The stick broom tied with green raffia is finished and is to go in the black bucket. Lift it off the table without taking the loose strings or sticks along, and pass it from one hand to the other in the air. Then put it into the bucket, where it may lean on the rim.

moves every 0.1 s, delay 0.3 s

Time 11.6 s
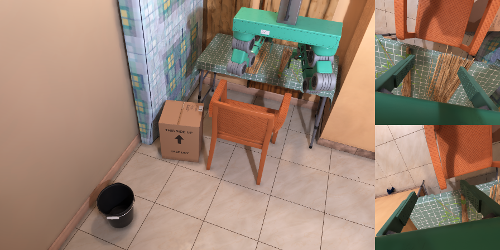C544 R698811722500600500408500540104e693784634 L647807782500600500408500540104e600779709

hold
B500501505
B500505517
B500510533
B500515548
B501518560
B502520567
B503521569
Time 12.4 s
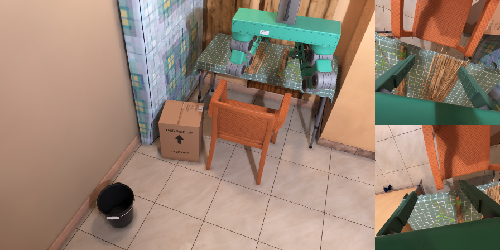C544 R689811728500600500405500532104e692784641 L633807784500600500405500532104e592779706

B503520566
B502518561
B502514549
B502511536
B501506520
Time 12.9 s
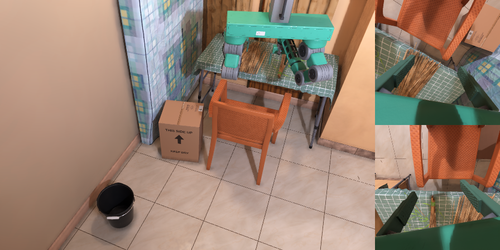C544 R664812742500600500400500510104e688784656 L597807784500600500400500509104e576779700

hold
hold
hold
hold
hold
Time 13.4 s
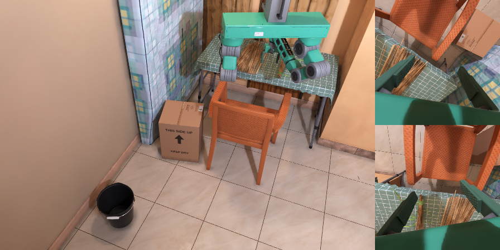C544 R653812746500600500400500500104e684784664 L583807781500600500400500500104e568779695

hold
hold
R500500500500491500473 L500500500500502500500
R500500500500480500500 L500500500500505500500
R500500500500467500500 L500500500500509500500
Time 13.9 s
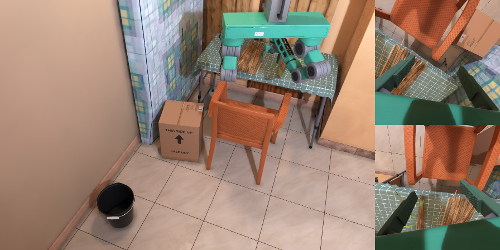C544 R654812746500600500400500500104e684784664 L583807781500600500400500500104e569779695

R500500500500458500500 L500500500500513500500
R500500500500454500500 L500500500500518500500
R500500500500453500500 L500500500500522500500e500501500
R500500500500453500500e500504501 L500500500500527500500
R500500500500452500500 L500500500500530500500
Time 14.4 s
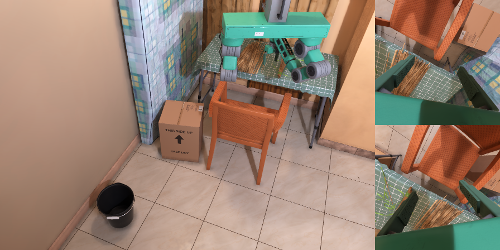C544 R653812746500600500412500452096e684783664 L583807781500600500401500515104e568779695

R500500501500452500500 L499501500500531500500e500502500
R501500501500455500500e499502501 L500499500500532500500
R506503508500469499500 L501500500500531500500
R511507517501482499500 L500500500500531500500e500500499
R519510528501487499500 L500499500500531500500
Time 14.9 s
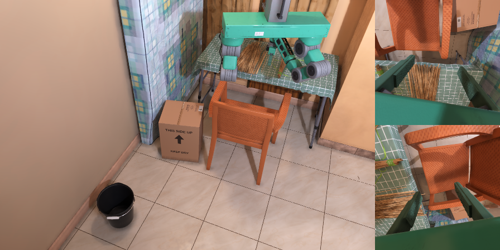C544 R653811746500600500478500403077e684783664 L583807781500600500421500561104e568779695

R527515537502485498500e496504511 L500500500500532500500e500503501
R530516542502484497500 L500500501500532500500
R530517543502483497500e497499514 L500501500500532500500e500502501
R530517544502483497500 L500500500500531500500
R530516544502483498500e499499516 L500500500500531500500e500500500
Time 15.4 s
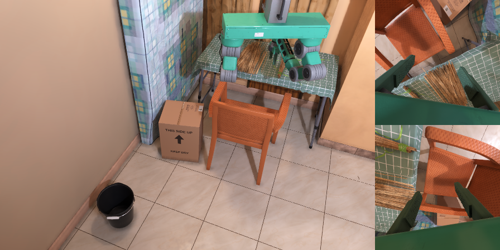C544 R664818761503600502515501401077e682785672 L583807781500600500471500596104e568779695

R530516544502483498500 L500500500500531500500
R530517543502483497500e500498518 L500500500500531500500e500501501
R530517544503483497500 L500500500500532500500
R530517543503483497500e502499517 L500500500500532500500e500501501
R530516544503483498500 L500500500500532500500
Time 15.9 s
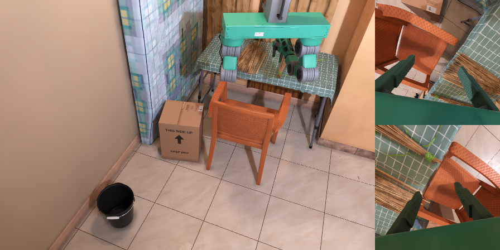C544 R680826782506600505544502410077e681783687 L583807781500600500526500597104e568779695

R530517544502483498500e504498519 L500500500500531500500e500501501
R530516545502483497500 L500500500500531500500
R529517543502483497500 L500500500500530500500
R529518543502483497500 L500500500500528500500
R528521542503483497500 L500500500500525500500
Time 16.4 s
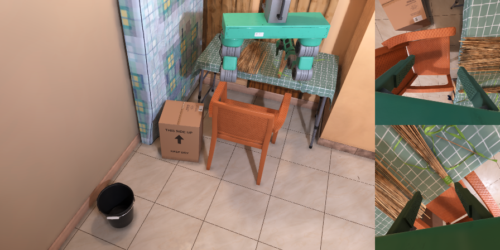C544 R695835804507599510570502428077e684781703 L583807781500600500574500567104e568779695

R526525539503483498500 L500500500500521500500
R522529535503484498500 L500500500500516500500
R514529523502487498500 L500500500499511500500
R506526512502491498500 L500500500499507500500
R501516504502495499500
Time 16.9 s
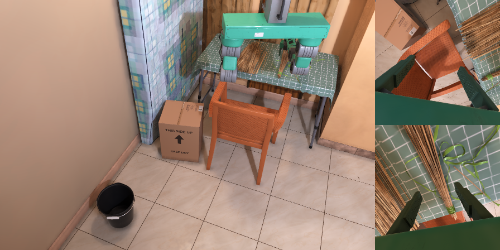C544 R708845823507599515586501450077e689778718 L583807781500600500594500534104e568778694

R499507501
hold
hold
hold
R500511501
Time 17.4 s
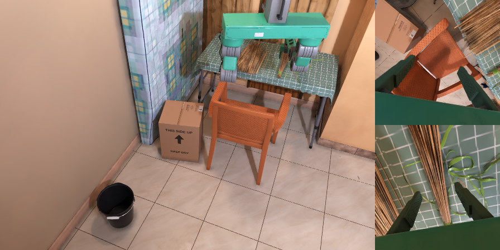C544 R711854827508598518592500460077e691779724 L583807781500600500597500525104e568777695

R500522503500501500500e501506506
R500532505e501511509 Le500501501
R500534506
R500529505
R501519503
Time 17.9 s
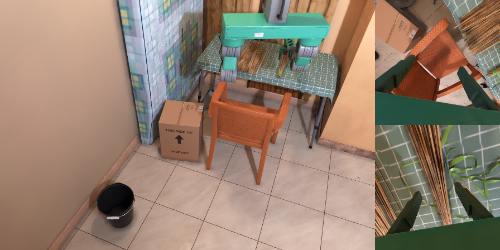C544 R711861828508598517591500459077e691781726 L583807781500600500597500526104e568778695

R501508502
R500503500
hold
R500500500500500500460
R500499500500500500460
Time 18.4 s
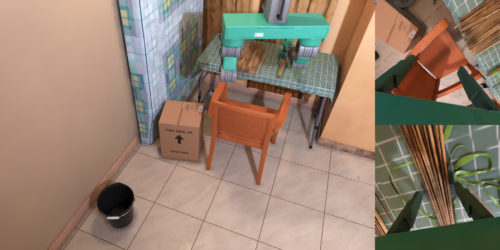C544 R711870830508598518591500459077e692782729 L583807781500600500597500526104e568778695

R500499500500500500460
R500500500
hold
R500500500500500500460
R500500500500500500460
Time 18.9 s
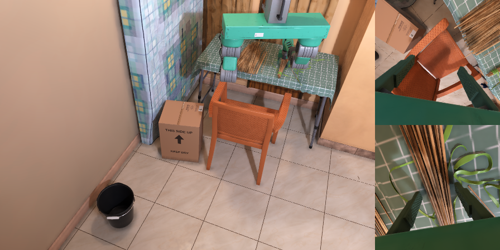C544 R711870830508598518591500459074e692782729 L583807781500600500597500526104e568778695

R500500500500500500460
R500500500500500500490
R500500500500500500490
R500500500500500500490
hold
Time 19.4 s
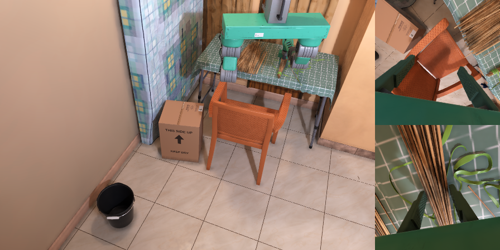C544 R711870830508598518591500459052e692782729 L583807781500600500597500526104e568778695

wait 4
R500490500 L504493502503501500500
R500478500 L508485506505503500500e503504502
R500460502502500499500 L515475510508505500500e505504507
R501449503505500498500 L520468514511506500500e506502509
R500443505510499496500e498498489 L522463515512506500500e507498508
R498447503514499495500e493512469 L522464515512506500500e508497509
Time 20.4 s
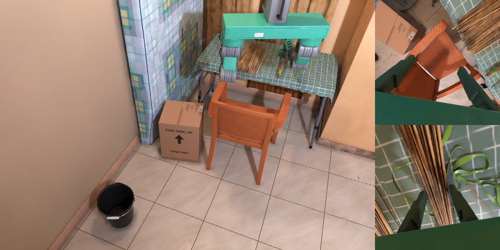C544 R711865830508598518591500459052e691782726 L585803783500600504597499523104e569779696

R491449503518499494500e490518464 L522463516513507500500
R485453501519499493500 L522463515513507500500
R478454502519498493500 L522461515513507499500
R474459500518498493500 L522463516512506499500
R469463499518498493500 L524464516512507500500
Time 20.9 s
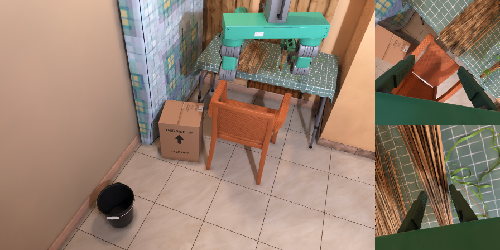C544 R710840831514592536592501460052e688786715 L595787790502597523599495512104e573778700

R464466497518499493500 L526463516513507500500e511492510
R462470497518499494500 L526465516513507500500
R460471496519498493500 L527466517513506499500
R460473496519498493500 L528468518513506499500
R460472495518498493500 L531468518513507499500
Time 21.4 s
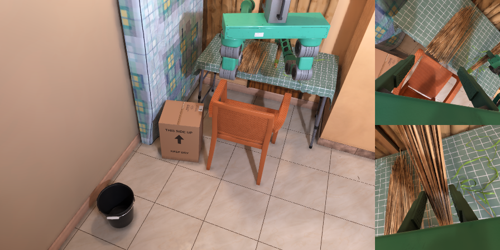C544 R695819831524573564593502463052e682793698 L607767798506590543600494499104e578775706

R460472495518498493500 L532471519513507500500
R459472495519498493500 L534473520513507500500
R458473494519498493500 L535476521513507500500
R457471494519498493500 L537478521513507499500
R459471494518499494500 L537481521513507499500
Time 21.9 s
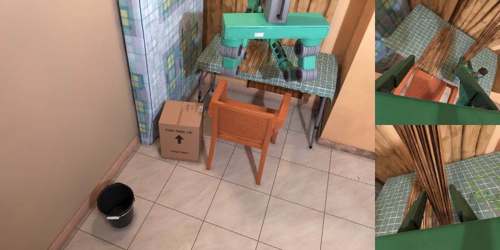C544 R673803828530542586594501467052e678799684 L624750808513577562599495485104e587771713

R460473494518499494500 L536481521512506499500
R467477494515499495500 L529485517510505500500
R477484496510499496500 L520489512508504500500
R488491498505499498500 L511496506
L504498502
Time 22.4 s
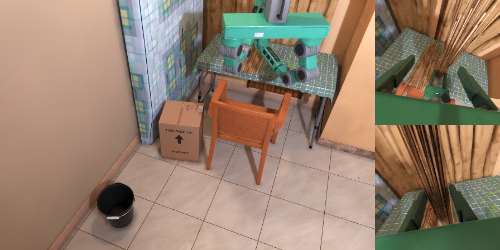C544 R653790825531512594595501469052e675802683 L641740817521564574596498474104e594769716

hold
hold
R500499500
L501503504
L502508511
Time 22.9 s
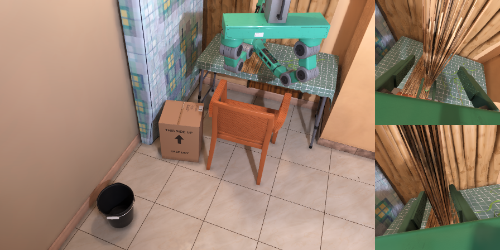C544 R647786824530502595595500470052e674803683 L646737820524559577595500470104e596769717

R500499500501500499500 L505515520
L507522530
L508522531
L507518525
L505511516500501500500
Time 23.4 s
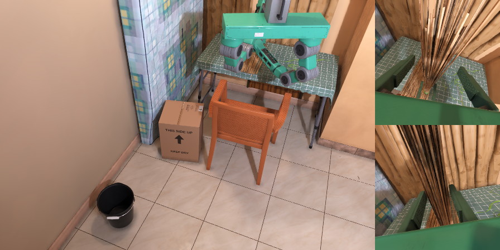C544 R647786824530502595595500470052e674803683 L648741826524559577595500470104e596769718

hold
L500501502
hold
L500500500500500500460
L500500500500500500460
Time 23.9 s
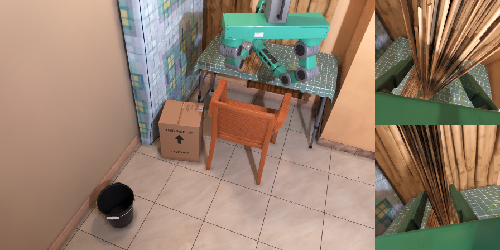C544 R647786824530501595595500470052e674803683 L650747835524559577595500470104e596768722

L500500500500500500460
hold
hold
L500500500500500500460
L500500500500500500460
L500500500500500500460
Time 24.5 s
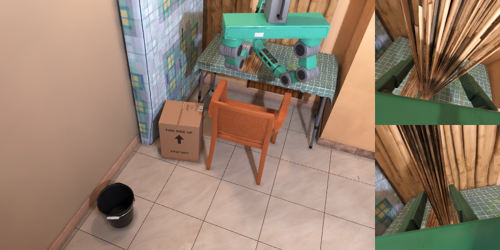C544 R647786824530501595595500470052e674803683 L650748835524559577595500470099e596768722

L500500500500500500490
L500500500500500500490
L500500500500500500490
hold
hold
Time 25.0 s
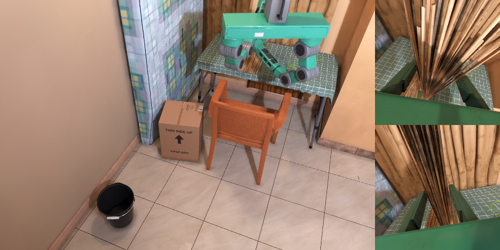C544 R647786824530501595595500470052e674803683 L650748835524559577595500470080e596768722

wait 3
R500500501500500500527
hold
hold
L500499500
hold
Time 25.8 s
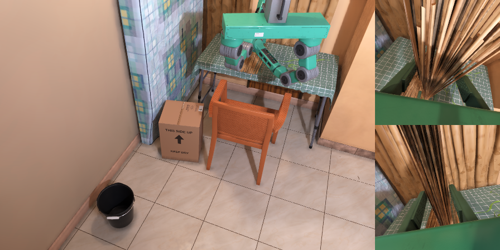C544 R647786824530501595595500470052e674803683 L650748835524559577595501470080e596768722

hold
L500499500
hold
R499500495
R496500486
R492501473497500501500
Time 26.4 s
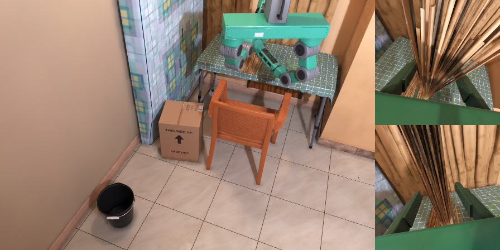C544 R647786824530501595595500470079e674803683 L650748835524559577595500470080e596768722

R488503460493500502500
R493504453489499503500
R506506452485499504500
R524509461483499504500 L495499500500498500500
R539511474482500505500 L484499500500495500500
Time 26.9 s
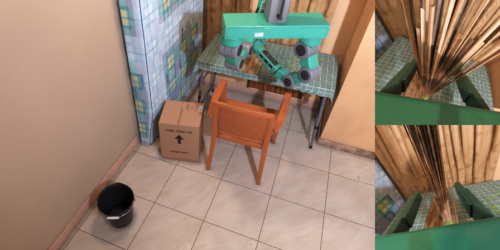C544 R643787812529508595596500471079e677804677 L650748835524559577595500470080e596768722

R548512485482500505500 L468500501500492500500
R551511489482500505500 L453500501501488500500
R552511489482499505500 L443499501501485500500
R552511488482499505500 L439500500500484500500
R552511488482500505500e492500499 L439499499500484500500e491503499
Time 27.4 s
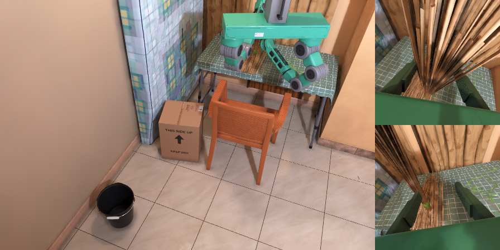C544 R662792796526541588596500472079e686799661 L639748835516559579598500480080e593771721

R550511489482500505500e490501506 L440499496500484500500
R545509490485500504500e492498508 L440498491501484500500
R535505492490500502500e495495507 L442497484501484500500
R522505494494500501500 L445498476500483501500
R509502498497500500500 L449497469500483501500
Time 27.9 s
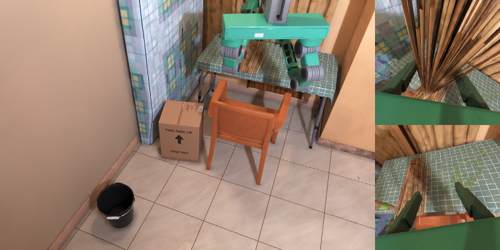C544 R687797790519567572596501474079e683797660 L608747834494558581600500507080e585776719

R502500500 L455495462500484500500
L459494456500484500500
L465494452500484500500
L470494450500483500500
L472493448501483500500
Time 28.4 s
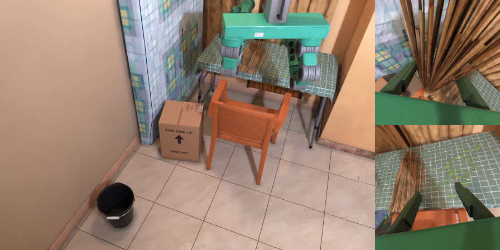C544 R693799788518571568597500474079e682797661 L583745817471557577594501535080e579781710

R500500500 L472493447501484500500
L475494453500485500500
L481496464500489500500
L489497479500493500500
L495499490
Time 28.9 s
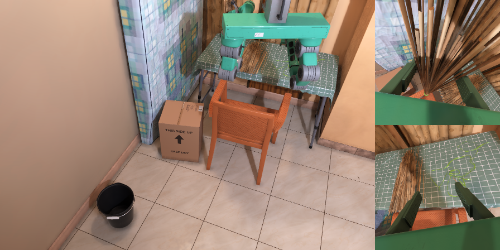C544 R693799788519571568597500474079e682797661 L569742793453555569582500557080e577784700

hold
hold
hold
B500501501
B499505503
L500499500 B497512506
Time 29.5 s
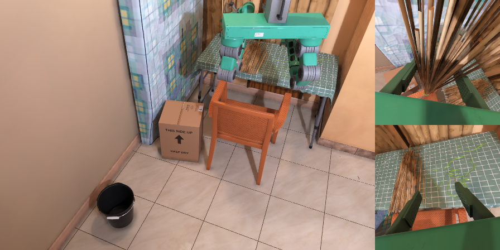C544 R693799788519571568597500474079e682797661 L565742786447556564577500564080e576784695

B496519510
B495525514
B494530517
B492536520
B491541524
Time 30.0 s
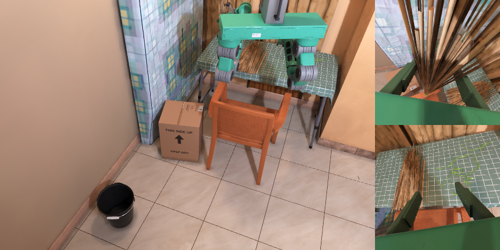C544 R682799789517571569597500477079e675797661 L554742782445556563575500566080e568784692

B489547527
B488551529
B487556531
B486560534
B486562535
